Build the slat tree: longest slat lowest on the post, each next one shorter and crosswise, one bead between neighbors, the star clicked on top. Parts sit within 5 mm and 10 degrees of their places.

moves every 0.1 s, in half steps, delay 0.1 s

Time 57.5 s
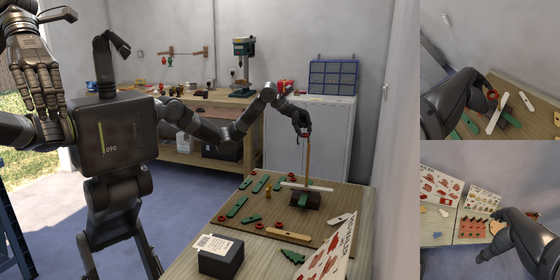C519 R422532400500600500560500420096t515488623i521606624m504606625r487607622l472604602e352539418 L592605562522587456411500455016t515476624i515436626m507455563r490458556l478458551e511621595

L509508488499510497500
L502502494499504497500
hold
hold
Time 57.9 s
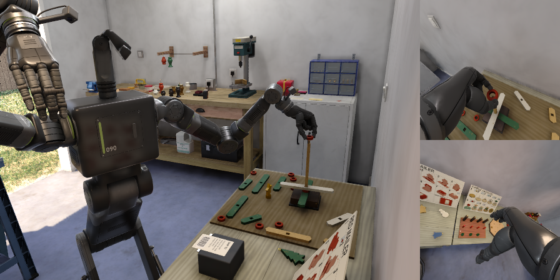C519 R422532400500600500560500420096t515488623i521606624m504606625r487607622l472604602e352539418 L595606559519587454407500463016t515476624i515436626m507455563r490458556l478458551e512620595

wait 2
L496498499
L494496498
L496496499
hold
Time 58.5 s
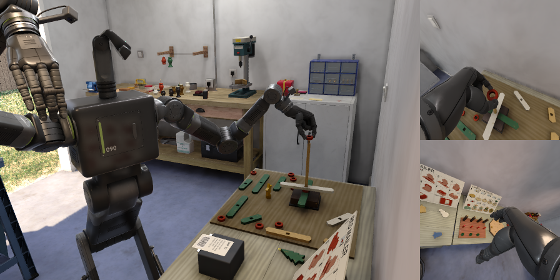C519 R422532400500600500560500420096t515488623i521606624m504606625r487607622l472604602e352539418 L594606559519586453407500463016t515476624i515436626m507455563r490458556l478458551e512621595

hold
L498500499
L501504498
L501506498
L501508498
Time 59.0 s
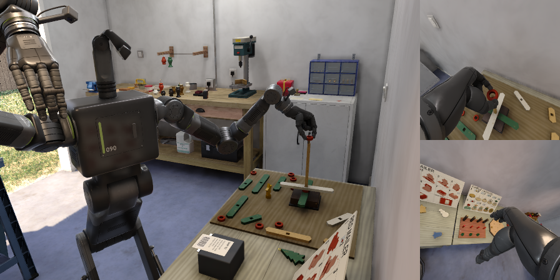C519 R422532400500600500560500420096t515488623i521606624m504606625r487607622l472604602e352539418 L595607559519586453407500463016t515476624i515436626m507455563r490458556l478458551e511621595

L498508499
L498508499
L498506499
L499506497
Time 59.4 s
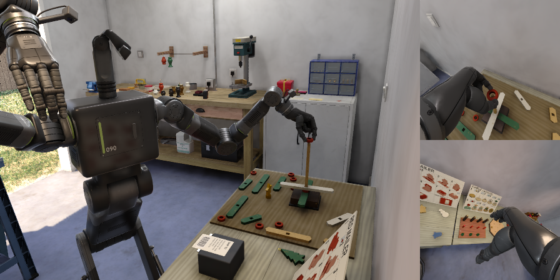C519 R422532400500600500560500420096t515488623i521606624m504606625r487607622l472604602e352539418 L595609559519586453407500463016t515476624i515436626m507455563r490458556l478458551e511622595

L499506497
L498508499
L498508499
L498508499
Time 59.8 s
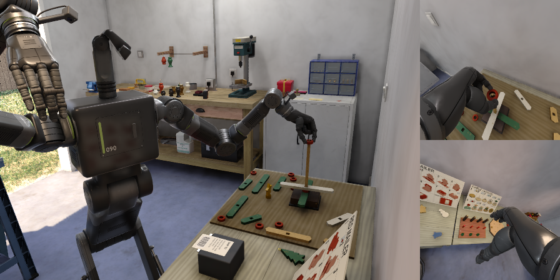C519 R422532400500600500560500420096t515488623i521606624m504606625r487607622l472604602e352539418 L595611559519586453407500463016t515476624i515436626m507455563r490458556l478458551e510623594

hold
L498502499
hold
hold
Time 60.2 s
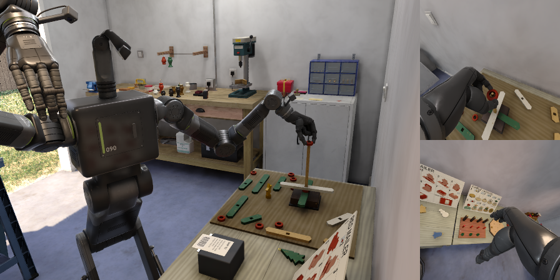C519 R422532400500600500560500420096t515488623i521606624m504606625r487607622l472604602e352539418 L595612559519586453407500463016t515476624i515436626m507455563r490458556l478458551e509624594

hold
L499512497
L499530497
L498550499
L498564499
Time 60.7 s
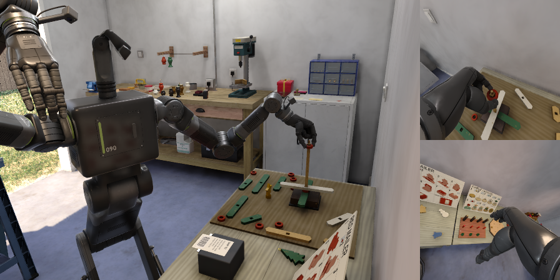C519 R422532400500600500560500420096t515488623i521606624m504606625r487607622l472604602e352539418 L595617559519586453407500463016t515476624i515436626m507455563r490458556l478458551e507626594

L498580499
L499588497e458536497
L499590497
L498590499
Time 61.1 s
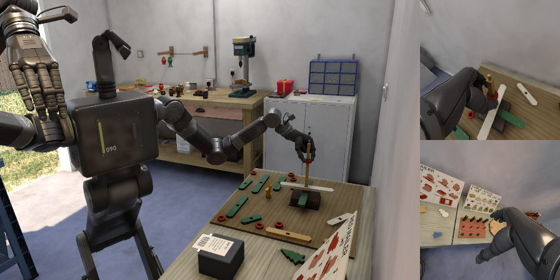C519 R422532400500600500560500420096t515488623i521606624m504606625r487607622l472604602e352539418 L595634559519586453407500463016t515476624i515436626m507455563r490458556l478458551e500633593

L498588499
L498584499t500486497r500499499
L498570499
L499554497
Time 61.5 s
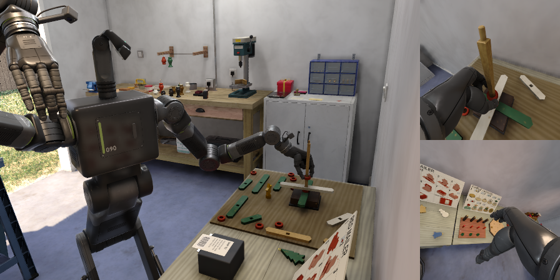C519 R422532400500600500560500420096t515488623i521606624m504606625r487607622l472604602e352539418 L595652559519586453407500463016t515476624i515436626m507455563r490458556l478458551e492639591

L499534497
L498518499
hold
hold
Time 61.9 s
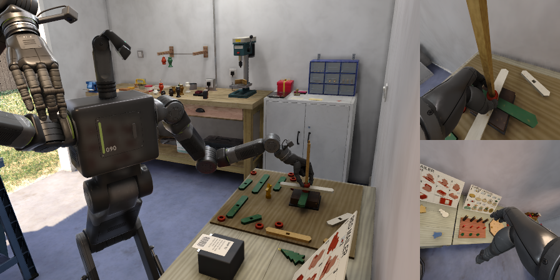C519 R422532400500600500560500420096t515488623i521606624m504606625r487607622l472604602e352539418 L595659559519586453407500463016t514476624i515436626m507455563r490457556l478458550e489642589

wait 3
Lt501489498i502511497
Lt500496499i500504499
L501496498t500501500i500499500
Lt500501500i500499500
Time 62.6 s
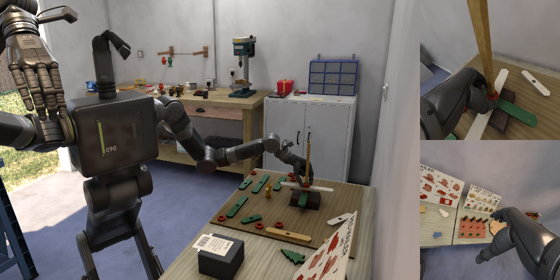C519 R422532400500600500560500420096t515488623i521606624m504606625r487607622l472604602e352539418 L595659559519586453407500463017t514477624i515436626m507455563r490457556l478458550e489641589

L498494499t500502500i500498500
L497490503t500502500i500498500
L495482509t500505500i500493500m500500502r500501502l500501501
L494474517t501506500i500490500m500501505l501503503
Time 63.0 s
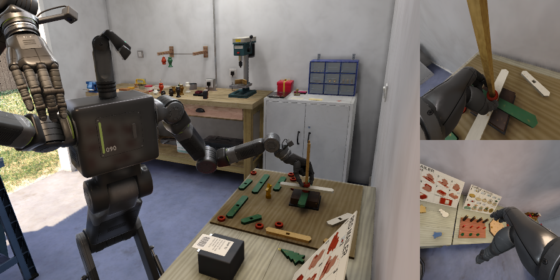C519 R422532400500600500560500420096t515488623i521606624m504606625r487607622l472604602e352539418 L595658559519586453407500463020t514479624i515433626m507455563r490457556l478458550e489641590

L490464526502506501500t501503500i500492500m500501506r500501505l500501504
L489458536502516501500m500500506r500501504l500501503
L488458545500524500500t500499500m499500506r500501507l500500506
L483462551500530500500m499501505
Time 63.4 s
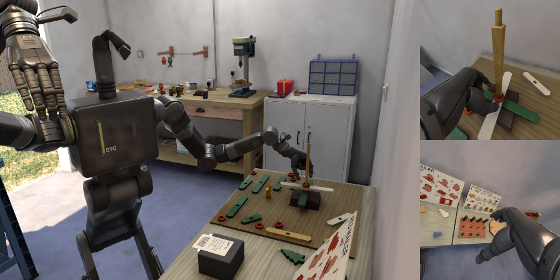C519 R422532400500600500560500420096t515488623i521606624m504606625r487607622l472604602e352539418 L593652565516587453406500467028t515483624i515424626m507456569r490459560l478460554e490639595

L477470558499534502500r500501504
L469480561499536502500
L463492561498538499500m500500501r500500501l500500501
L454504562496540499500
